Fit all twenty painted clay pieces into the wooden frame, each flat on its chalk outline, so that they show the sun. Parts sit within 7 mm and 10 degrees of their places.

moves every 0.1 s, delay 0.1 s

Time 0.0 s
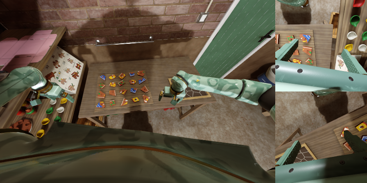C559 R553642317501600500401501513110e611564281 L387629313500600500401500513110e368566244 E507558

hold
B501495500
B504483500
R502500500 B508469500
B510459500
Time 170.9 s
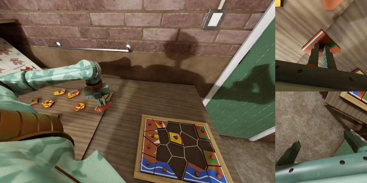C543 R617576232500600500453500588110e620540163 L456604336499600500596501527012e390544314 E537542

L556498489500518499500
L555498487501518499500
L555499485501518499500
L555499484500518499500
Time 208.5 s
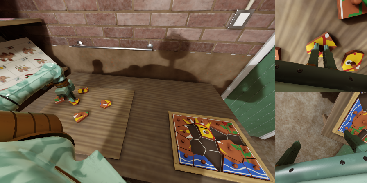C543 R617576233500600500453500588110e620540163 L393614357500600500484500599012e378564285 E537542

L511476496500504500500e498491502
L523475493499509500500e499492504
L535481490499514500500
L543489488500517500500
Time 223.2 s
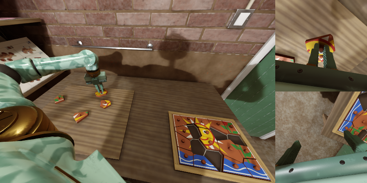C543 R617576232500600500453500588110e620540163 L447603361500600500597500524012e390542314 E537542

L552500477499490500500
L552500476499491500500e525502525
L552499476500491500500e528499525
L552499477500490499500e531497525
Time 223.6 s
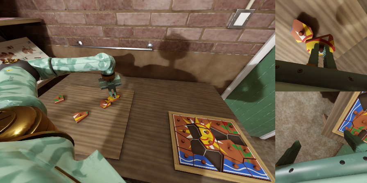C543 R617576232500600500453500588110e619540163 L466603352500600500593500536012e398543322 E537542

L551499477499490499500e536499525
L551499477499491500500e542499525
L551499477500491500500
L551499477500490500500
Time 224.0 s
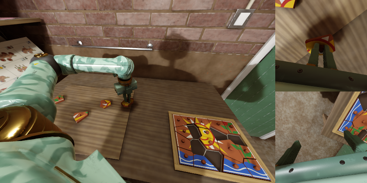C543 R617576232500600500453500588110e619540163 L491603340500600500586500550012e419542335 E537542

L551499477500490499500
L551499477500491499500
L551499477500491499500
L552499477500490500500
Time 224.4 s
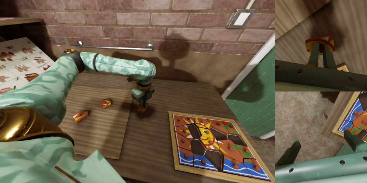C543 R617576232500600500453500588110e619540163 L514603330500600500578500562012e442541341 E537542

L551499477500490500500
L551499477500491499500
L551499478500491499500
L551499478500490499500
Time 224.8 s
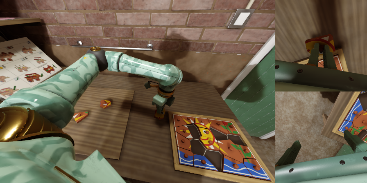C543 R617576232500600500453500588110e619540163 L533603321499600500570500571012e460539341 E537542

L552499478500490499500
L552499478500491499500
L550500478500491499500
L545503480500490499500
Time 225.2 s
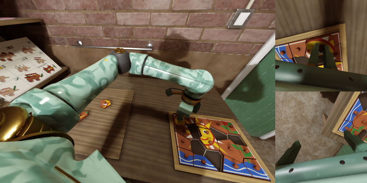C543 R617576232500600500453500588110e619540163 L558603310499600500558501582012e489538331 E537542

L539506483500490499500
L530510488500491499500
L520513492500491499500
L511512497500492499500
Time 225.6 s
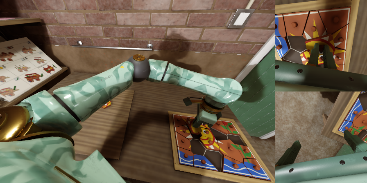C543 R617576232500600500453500588110e619540163 L571607303499600500545501589012e502541322 E537542

L505510499500494499500
L501507500
L500504501
hold
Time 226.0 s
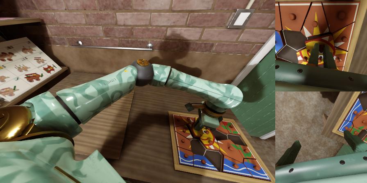C543 R617576232500600500453500588110e619540163 L573611303500600500541500591012e503544321 E537542

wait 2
L499500499
L498502499
L498504499
L499505500
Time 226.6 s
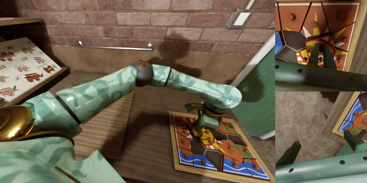C543 R617576232500600500453500588110e619540163 L573612303500600500541500591012e503544321 E537542

L499505500
L499505500
L500505500
L500504500
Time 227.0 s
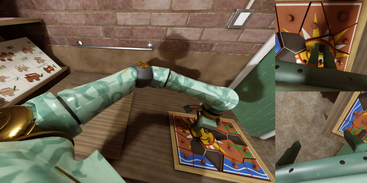C543 R617576232500600500453500588110e619540163 L572614303500600500541500591012e503546321 E537542

L500503499
L499502499
L499502500
L500502500
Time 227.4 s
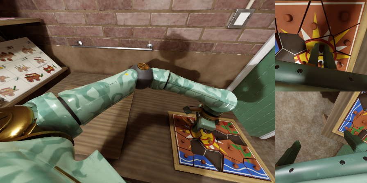C543 R617576232500600500453500588110e619540163 L572616303500600500541500591012e503547321 E537542

L500499500
hold
hold
hold
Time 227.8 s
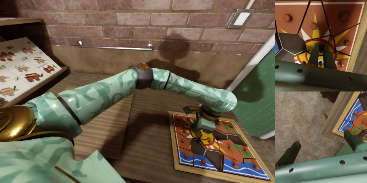C543 R617576232500600500453500588110e619540163 L573616303500600500541500591012e503547321 E537542

hold
hold
L499500500500500500520
hold
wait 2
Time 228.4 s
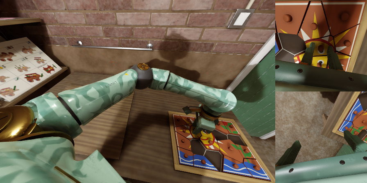C543 R617576232500600500453500588110e619540163 L572616303500600500541500591032e503547321 E537542

L500499500
L500491500
L499482499
L492473501
L483467504
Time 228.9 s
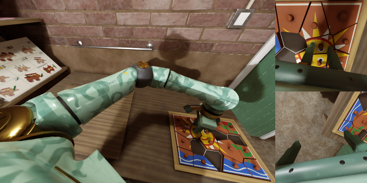C543 R617576232500600500453500588110e619540163 L572611303500600500541500591032e501542322 E537542

L470471509500501500500
L457481512500502500500
L450491514500503500500
L447497514500503501500
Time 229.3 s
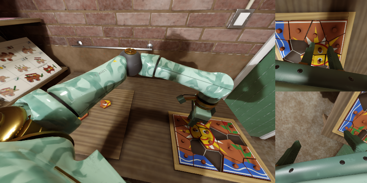C543 R617576232500600500453500588110e619540163 L558601307501600500542499591032e486536332 E537542

L447499514499502501500
L447500515499502501500
L446500515500502501500
L446500515500502501500
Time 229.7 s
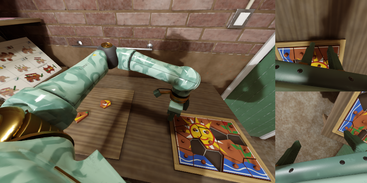C543 R617576232500600500453500588110e619540163 L535600314501600500546499589032e464535340 E537542

L447500514500503501500
L447501514500503501500
L447501515500502501500
L447500515500502501500
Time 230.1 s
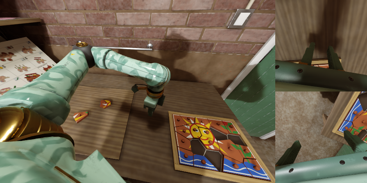C543 R617576232500600500453500588110e619540163 L513600321501600500549499587032e439536341 E537542

L447500515499502501500
L447500515499503501500
L446500515500503501500
L447500515
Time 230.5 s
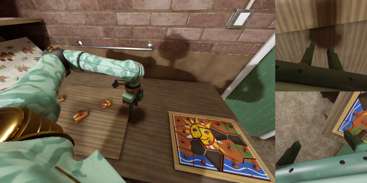C543 R617576232500600500453500588110e619540163 L491600328501600500552500585032e414539333 E537542

L447501514500502500500
L447501514500503500500
L446500514
L446500513500502501500
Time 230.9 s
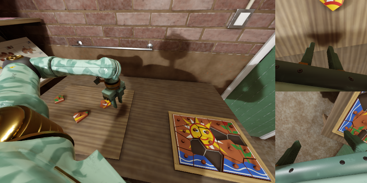C543 R617576232500600500453500588110e619540163 L468600335501600500555500584032e394542318 E537542

L446501512500503501500
L446500513501503501500e471508461
L447500513e476510462
L447500512500502500500
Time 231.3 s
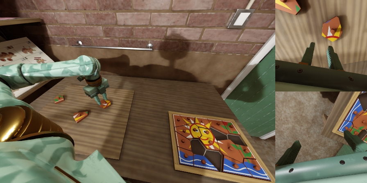C543 R617576232500600500453500588110e619540163 L445600340501600500558500582032e381545300 E537542

L447500512500503500500
L447501512
L447501513501502501500e491508475
L446500513501502501500e495510481
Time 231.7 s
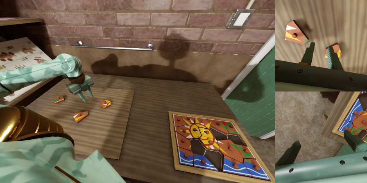C543 R617576232500600500453500588110e619540163 L422601346501600500560500580032e376548288 E537542

L447500513500502501500e496508485
L447500513500502501500e498508490
L447500513501503501500
L447500512
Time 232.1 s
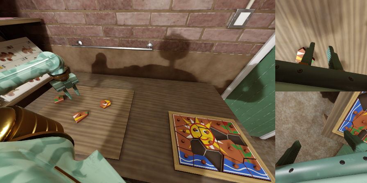C543 R617576232500600500453500588110e619540163 L399600352501600499563500578032e375551283 E537542

L447500512501502501500
L448501513501503501500e502505507
Re500501501 L452502512e504507511
L458504510500502501500e504504512
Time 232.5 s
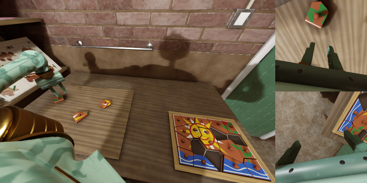C543 R617575232500600500453500588110e619540163 L377600357501600500566499575032e375553285 E537542

L469506508500502501500e504501512
L481507506501502501500e503503506
L491504503
L497501501
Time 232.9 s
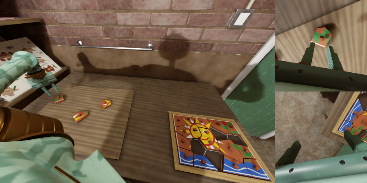C543 R617576232500600500453500588110e620540163 L365604360501600500568500573032e377554288 E537542

hold
hold
hold
hold
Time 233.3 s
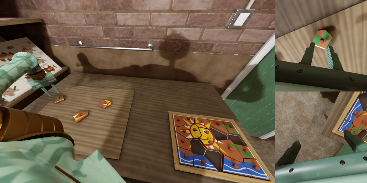C543 R617576232500600500453500588110e620540163 L365604361500600500568500573032e377554289 E537542

L500508501
L500516502
L501519502
L500518501
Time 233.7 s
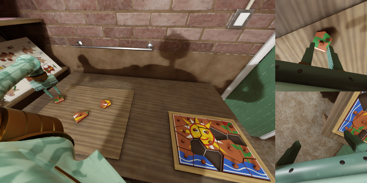C543 R617576232500600500453500588110e620540163 L365609361500600500568500573032e377556289 E537542

L500514500
L500509500
L500506499
L500504499
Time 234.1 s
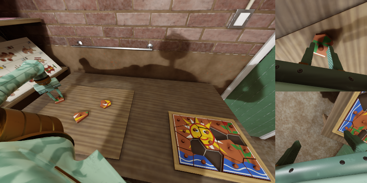C543 R617576232500600500453500588110e620540163 L365614361500600500568500573032e377557289 E537542

hold
hold
L500499500500500500468
hold
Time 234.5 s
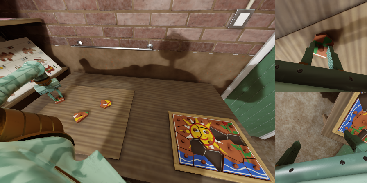C543 R617576232500600500453500588110e620540163 L365615361500600500568500573024e377557289 E537542

hold
hold
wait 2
L500491500
L503481499e499499499
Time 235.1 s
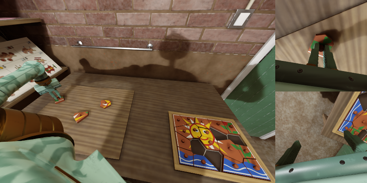C543 R617576232500600500453500588110e620540163 L365613361500600500568500573012e377556289 E537542

L514475497500499500500
L527475494500497500500
L540482491499496500500
L549490490499495499500e497495493
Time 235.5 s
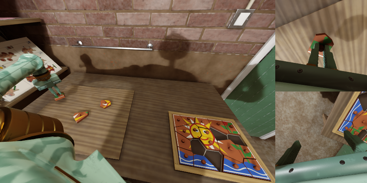C543 R617576232500600500453500588110e620540163 L376604359499600501565500576012e376554286 E537542

L554496490499495499500e498497496
L555499489499495499500e498496499
L554499488499495499500e501493503
L554499488499495499500e501491507
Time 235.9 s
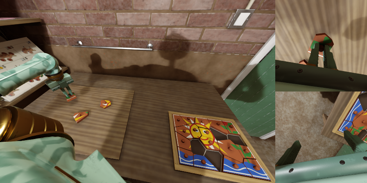C543 R617576232500600500453500588110e620540163 L399603354499600500559500580012e375552285 E537542

L555500489499495499500e503493512
L555500489499494499500e505493517
L555499489499494499500e507493521
L555499489500495499500e509491524
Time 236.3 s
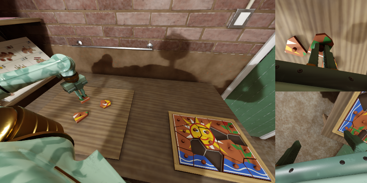C543 R617576232500600500453500588110e619540163 L422603349500600500553500585012e377548292 E537542

L554500489500495500500e512492529
L555500488499495500500e516493533
L555499489499495499500
L554499489500495499500
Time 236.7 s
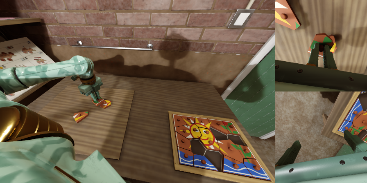C543 R617576232500600500453500588110e620540163 L446603344500600500546500589012e384545306 E537542

L554499489500494499500
L554500489499494500500
L555500489499495500500
L555499489500495499500
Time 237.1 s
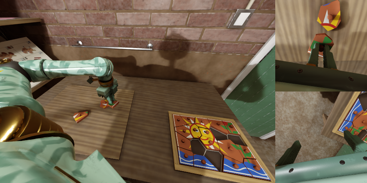C543 R617576232500600500453500588110e620540163 L469603339499600500539500592012e399542323 E537542

L554499489500495499500e546490533
L553499489500495499500
L554498490500495500500
L554499490500495500500
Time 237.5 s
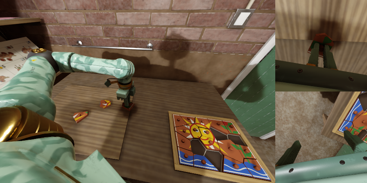C543 R617576232500600500453500588110e620540163 L492603334499600500532500595012e420538336 E537542

L554499489500495499500
L554499489500495499500
L554499489500494499500
L554499490500494499500
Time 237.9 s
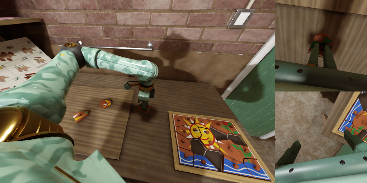C543 R617576232500600500453500588110e619540163 L516603329499600500524500597012e445535341 E537542

L554499490500495499500
L554499490501495499500
L554499490501495499500
L555499490500495499500
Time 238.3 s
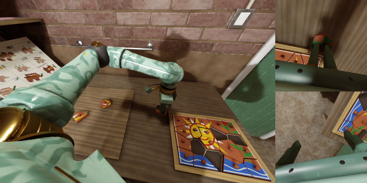C543 R617576232500600500453500588110e619540163 L539603325499600500516500599012e468535339 E537542

L555499490500495499500
L554499490501495499500
L554499490501495499500
L553499490500494499500
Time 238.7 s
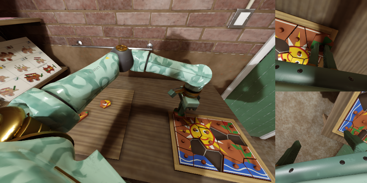C543 R617576232500600500453500588110e619540163 L562603319499600500509500600012e491536330 E537542

L547498492500495499500
L540499493501495499500
L529499496501496499500
L519499497501497499500
